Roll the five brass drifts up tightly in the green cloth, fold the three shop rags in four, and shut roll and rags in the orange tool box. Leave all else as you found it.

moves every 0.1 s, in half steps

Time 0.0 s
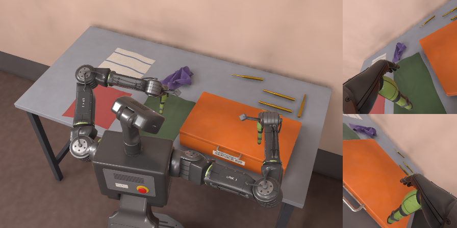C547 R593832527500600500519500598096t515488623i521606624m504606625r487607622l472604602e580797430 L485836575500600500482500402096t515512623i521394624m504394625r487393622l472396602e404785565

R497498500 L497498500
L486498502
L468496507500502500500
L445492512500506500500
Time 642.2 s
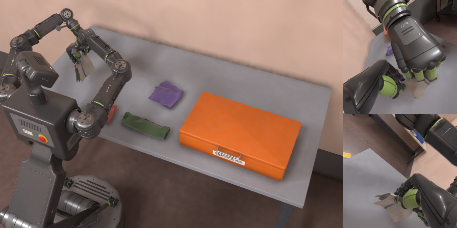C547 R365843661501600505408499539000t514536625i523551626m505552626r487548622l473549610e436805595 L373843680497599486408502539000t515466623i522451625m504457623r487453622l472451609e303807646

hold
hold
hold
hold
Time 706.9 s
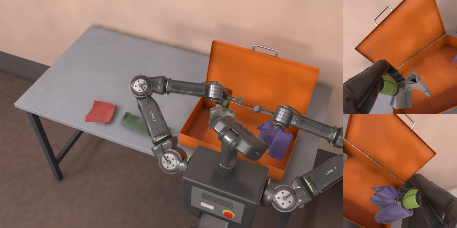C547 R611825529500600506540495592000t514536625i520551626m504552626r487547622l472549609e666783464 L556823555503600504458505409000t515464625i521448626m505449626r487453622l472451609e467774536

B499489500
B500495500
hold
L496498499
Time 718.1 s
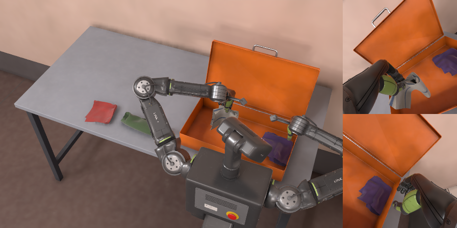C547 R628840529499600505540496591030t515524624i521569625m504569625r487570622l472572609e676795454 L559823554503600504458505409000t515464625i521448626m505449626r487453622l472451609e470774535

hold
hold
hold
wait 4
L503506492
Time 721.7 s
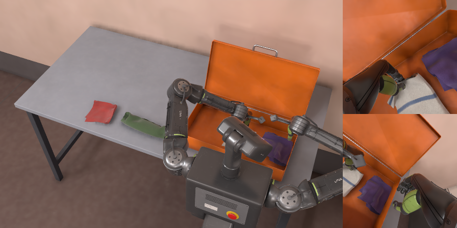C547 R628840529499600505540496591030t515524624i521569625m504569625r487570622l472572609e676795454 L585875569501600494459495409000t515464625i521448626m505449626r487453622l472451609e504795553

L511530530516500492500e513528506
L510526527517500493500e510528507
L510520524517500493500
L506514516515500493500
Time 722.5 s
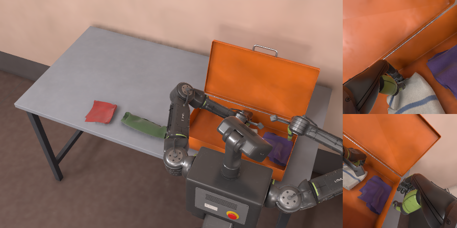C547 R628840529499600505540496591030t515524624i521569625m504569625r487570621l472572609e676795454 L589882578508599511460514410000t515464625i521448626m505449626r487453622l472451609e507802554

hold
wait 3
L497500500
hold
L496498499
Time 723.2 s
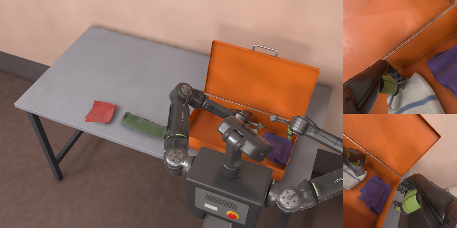C547 R628840529499600505540496591030t515524624i521569625m504569625r487570622l472572609e676795454 L589882578509599512460514410000t515464625i521448626m505449626r487453622l472451609e507803554

hold
L497498500
hold
L498498499t502479492i499511495m500504497r500498500l500498500
L498498499499500502500t501492497i500500499m499495499r500491501l499493501
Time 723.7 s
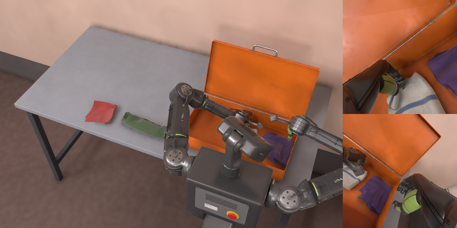C547 R628840529499600505540496591030t515524624i521569625m504569625r487570621l472572609e676795454 L589882578509599512460514410001t515464625i521448626m505449626r487452622l472451609e506803554

L498496499t500506499i500487500m499485499r499479502l499482501
L498494499497500500500t500513500i500484500m499484500r499478501l500480500
Lt500516500i500484499m500486500r500486499l501488499
L497496498497498500500t500509500i500492499m500494500r501496498l501493499
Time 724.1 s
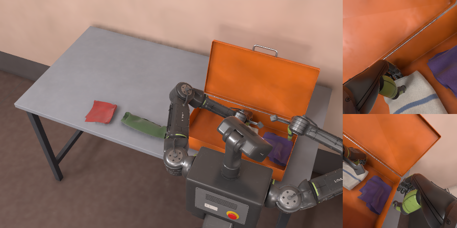C547 R628840529499600505540496591030t515524624i521569625m504569625r487570621l472572609e676795454 L589882578508599510459512409026t515473624i521433626m504432625r486430623l472431610e506802554

L497496498t500502500i500498499r501500499
L498496499497500500500l500497500
L498496499
L498496499497500500500
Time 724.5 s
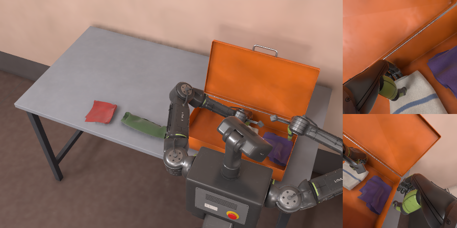C547 R628840529499600505540496591030t515524624i521569625m504569625r487570621l472572609e676795454 L589882578507599508460510409030t515476624i521430625m504430625r487430622l472428609e506802554

L498496499
L498496499499500502500
hold
hold
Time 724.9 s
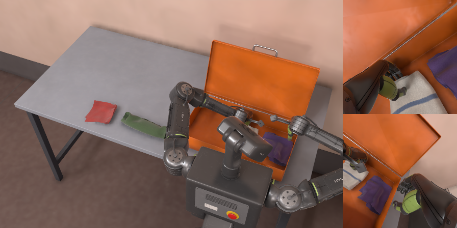C547 R628840529499600505540496591030t515524624i521569625m504569625r487570621l472572609e676795454 L589881578506600507460509409030t515476624i521430625m504430625r487430622l472428609e507801554

hold
L497488498
L495476497
L495462494e495474494
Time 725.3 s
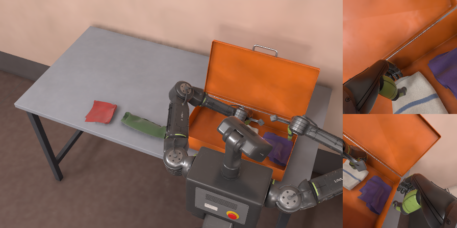C547 R628840529499600505540496591030t515524624i521569625m504569625r487570621l472572609e676795454 L588878577506600507460509409030t515476624i521430625m504430625r487430622l472428609e506800554

L495456489e493468493
L495452489e491468491
L494452488497500500500
L489456485
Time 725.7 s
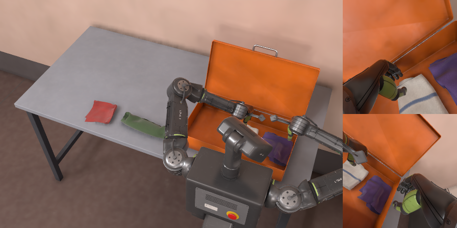C547 R628840529499600505540496591030t515524624i521569625m504569625r487570621l472572609e676795454 L587868575506600506460508409030t515476624i521430625m504430625r487430622l472428609e504793552

L487456484496500502500
L486460485
L486468485
L488476486497500500500
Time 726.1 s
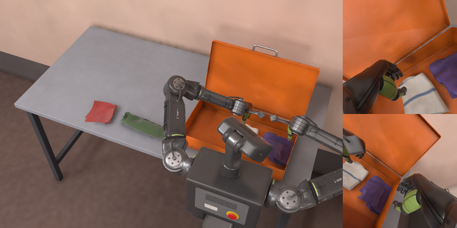C547 R628840529499600505540496591030t515524624i521569625m504569625r487570621l472572609e676795454 L585861572505600504460506409030t515476624i521430625m504430625r487430622l472428609e500789550

L492482490
L496490495
hold
hold
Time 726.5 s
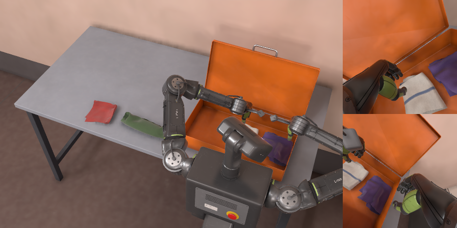C547 R628840529499600505540496591030t515524624i521569625m504569625r487570622l472572609e676795454 L584859571505600503460505409030t515476624i521430625m504430625r487430622l472428609e499787550

L490486490e495486494
L481470479497500500500
L471450468496498499500
L466442461494496501500
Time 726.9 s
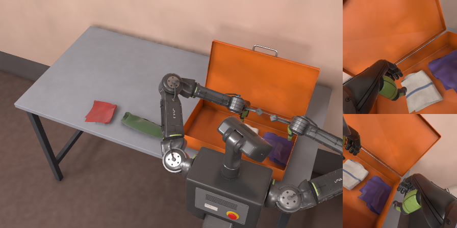C547 R628840529499600505540496591030t515524624i521569625m504569625r487570621l472572609e676795454 L580852566505600501461504408030t515476624i521430625m504430625r487430622l472428609e495783548

L465444463
L469452468494498501500
L477462477
L485474482e486482488
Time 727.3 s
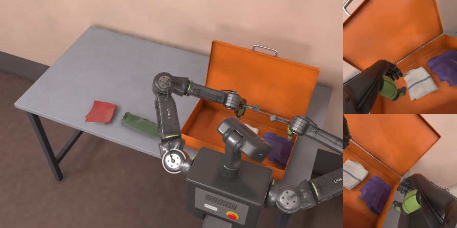C547 R628840529499600505540496591030t515524624i521569625m504569625r487570621l472572609e676795454 L574843560505600499462501408030t515476624i521430625m504430625r487430622l472428609e488778544

L492486490499500502500
L496494495
hold
hold
B500503500
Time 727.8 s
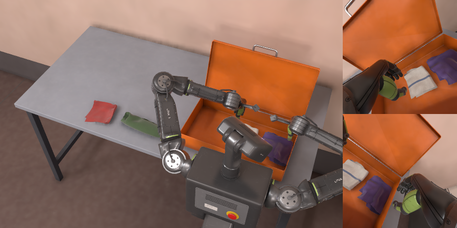C547 R628840529499600505540496591030t515524624i521569625m504569625r487570621l472572609e676795454 L574842559504600498462500408030t515476624i521430625m504430625r487430622l472428609e487777543

B499510500
R496498499498500499500 B498520500
B496531501
B495541501
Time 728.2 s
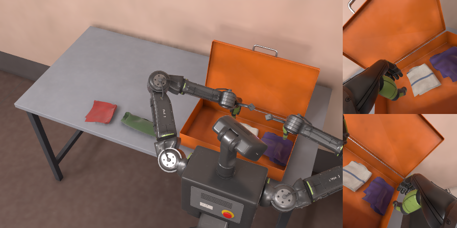C547 R621840531499600504540497591030t515524624i521569625m504569625r487570622l472572609e668794457 L567842561504600498462500408030t515476624i521430625m504430625r487430622l472428609e479777545

B494549501
B494556501
B493561501
B492564501
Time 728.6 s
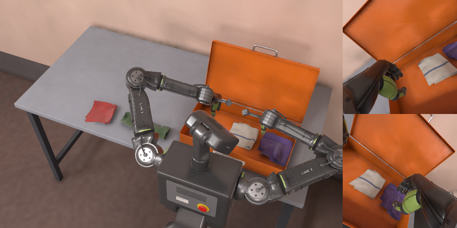C547 R597840538499600504540497592030t515524624i521569625m504569625r487570621l472572609e646794463 L543842568504600498462500407030t515476624i521430625m504430625r487430622l472428609e456777552

B492565502
B493564502
B493562501
R500498500 L500498500 B493558501
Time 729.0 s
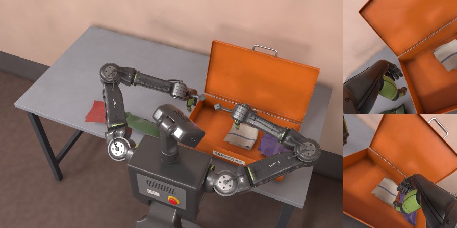C547 R570840545499600504540497592030t515524624i521569625m504569625r487570621l472572609e619795471 L515842575505600498463500407030t515476624i521430625m504430625r487430622l472428609e429777559

B494553501
B495544501
B496535501
B497525501
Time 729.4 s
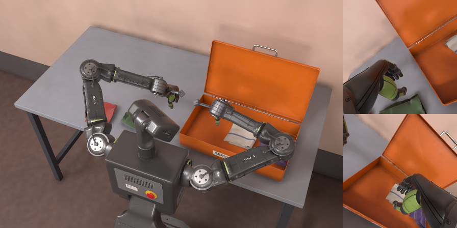C547 R549839551500600504539497592030t515524624i521569625m504569625r487570621l472572609e600795477 L495842581505600498463500407030t515476624i521430625m504430625r487430622l472428609e410777564

B498515500
hold
hold
hold
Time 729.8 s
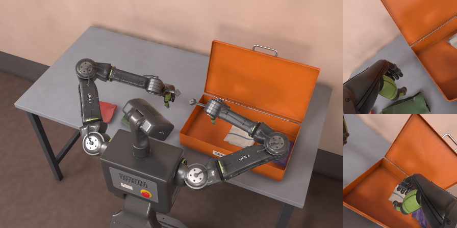C547 R547840552499600504539497592030t515524624i521569625m504569625r487570622l472572609e596795477 L492842582504600498463500407030t515476624i521430625m504430625r487430622l472428609e406777565

hold
hold
L478498507
L460498516
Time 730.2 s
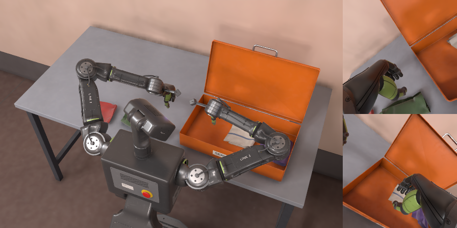C547 R547840552499600504539497592030t515524624i521569625m504569625r487570621l472572609e596795478 L492842582504600498463500407030t515476624i521430625m504430625r487430622l472428609e404777565

L440500526497500500500
L425502533
L419504536497500500500e421528481
L419504536e424528476
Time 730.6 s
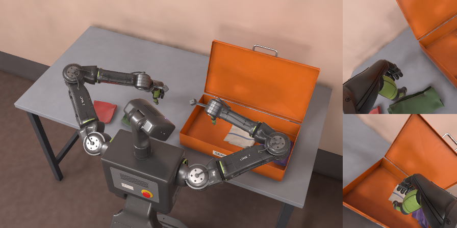C547 R547840552499600504539497592030t515524624i521569625m504569625r487570621l472572609e596795478 L476843589504600497463498407030t515476624i521430625m504430625r487430622l472428609e389782562

L420506534497502500500e427532475
L421508532e431536473
L424508532499500502500e439534472
L421510532
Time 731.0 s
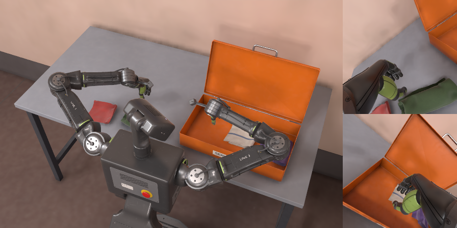C547 R547840552499600504539497592030t515524624i521569625m504569625r487570621l472572609e596795478 L459845596504600495462497407030t515476624i521430625m504430625r487430622l472428609e374790556

L422508531497500500500
L422512531
L425514530499500502500
L426518529498500503500
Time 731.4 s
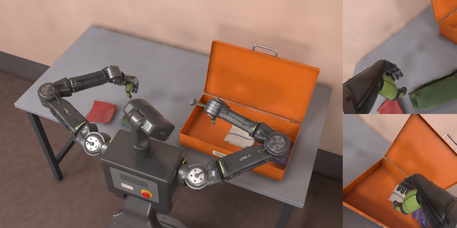C547 R547840552499600504539497592030t515524624i521569625m504569625r487570622l472572609e596795478 L442848603504600493462495408030t515476624i521430625m504430625r487430622l472428609e363799549

L427522527
L429528528497500500500
L429534528
L427536527499500502500
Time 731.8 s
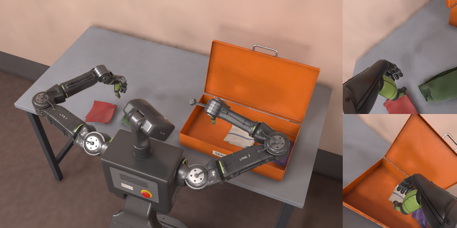C547 R547840552499600504539497592030t515524624i521569625m504569625r487570622l472572609e596795478 L427854610503600491462493408030t515476624i521430625m504430625r487430622l472428609e357807543

L428540525
L432542523499500502500
L439542521
L449534518499498502500
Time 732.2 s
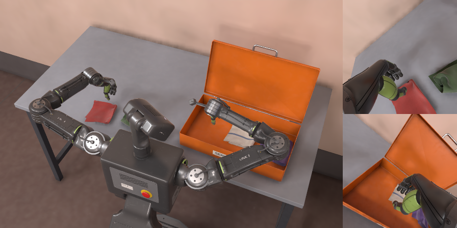C547 R546840552499600504539497592030t515524624i521569625m504569625r487570621l472572609e596795478 L413863615502599490462491408030t515476624i521430625m504430625r487430622l472428609e353812539

L462526512
L474516509
L488508504
hold
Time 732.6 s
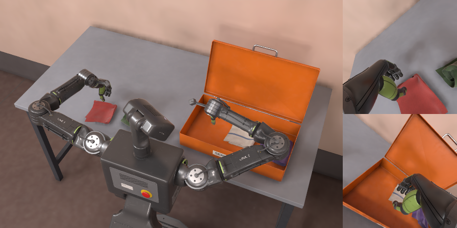C547 R546840552499600504539497592030t515524624i521569625m504569625r487570621l472572609e596795478 L405868618502599489463491408030t515476624i521430625m504430625r487430622l472428609e352813538

hold
hold
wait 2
L502494497
L505494496
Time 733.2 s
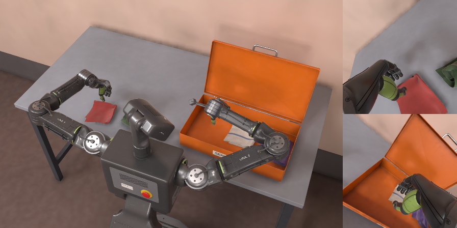C547 R546840552499600504539497592030t515524624i521569625m504569625r487570622l472572609e596795478 L406868618501599489463491408030t515476624i521430625m504430625r487430622l472428609e352813538

hold
hold
hold
L499504502
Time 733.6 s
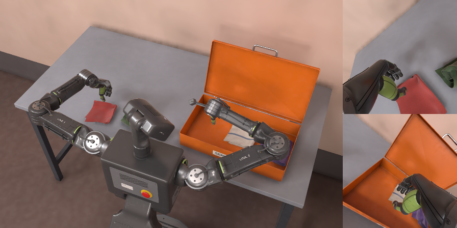C547 R546840552499600504539497592030t515524624i521569625m504569625r487570621l472572609e596795478 L406868618502599489463491408030t515476624i521430625m504430625r487430622l472428609e352813538

L497514505
L495524507
L494528508
L494532508
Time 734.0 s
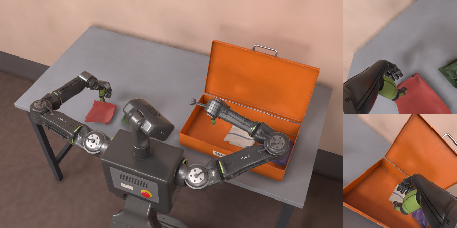C547 R546840552499600504539497592030t515524624i521569625m504569625r487570621l472572609e596795478 L405874620502599489463491408030t515476624i521430625m504430625r487430622l472428609e353813540

L497534505
L497534500
L498532499
L500528497
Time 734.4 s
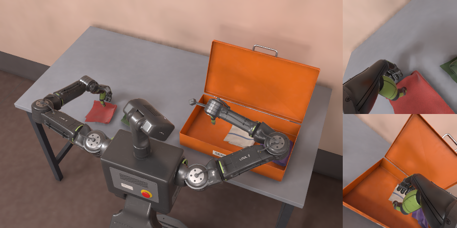C547 R546840552499600504539497592030t515524624i521569625m504569625r487570621l472572609e596795478 L404882620502599489463490408030t515476624i521430625m504430625r487430622l472428609e354814541

L500524497
L501518498
L501512498
L501504498
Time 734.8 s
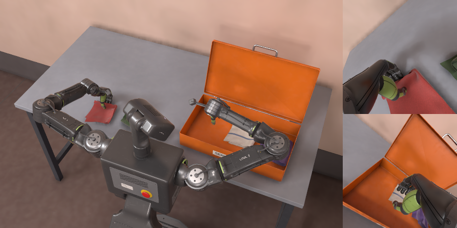C547 R546840552499600504539497592030t515524624i521569625m504569625r487570621l472572609e596795478 L404886620502599489463491408030t515476624i521430625m504431625r487430622l472428609e355814542

hold
hold
Lt500495500i500503500m500504500r500505500l500505500
hold
Li500503500m500504500r500505500l500505500
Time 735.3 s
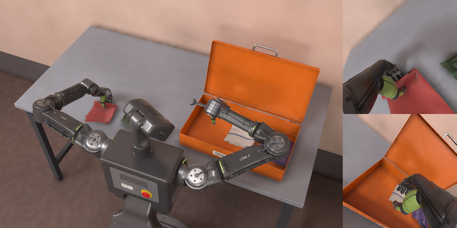C547 R547840552499600504539497592030t515524624i521569625m504569625r487570622l472572609e596795478 L404886620501599490463491408023t515472624i521433625m504434625r487434622l472432609e355814542

Lt500496500i500503500m500504500r500505500l500506500
Lt500496500i500503500r500505500l500506500
Lt500496500i500503501m500504501r500505500l500506500
Lt500495500i500504501m500504501r500505500l500506500
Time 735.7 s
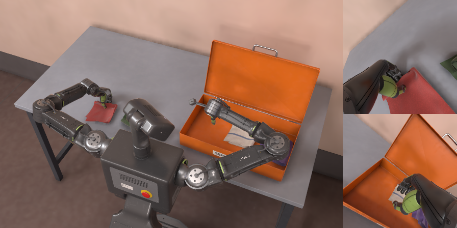C547 R547840552499600504539497592030t515524624i521569625m504569625r487570622l472572609e596795478 L404886620502599489463491408016t515468625i521436626m504438625r487440622l472439609e355814542

Lt500495500i500504500m500504500r500505500l500506500
Lt500495500i500507500m500506500r500506500l501506500
Lt500494500i500507500m500506500r500506500l501506500
Lt500494500i500506500m500506500r500506500l500506500
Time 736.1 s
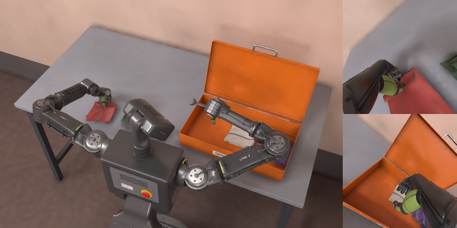C547 R547840552499600504539497592030t515524624i521569625m504569625r487570622l472572609e596795478 L404886620502599489463491408007t515465625i521442626m504444626r487447622l472447610e355814542

Lt500493499i500508499m500506499r500506500l500505500
Lt500496499i500509499m500507499r500505499
Li500509498m500507499
Lm500506499
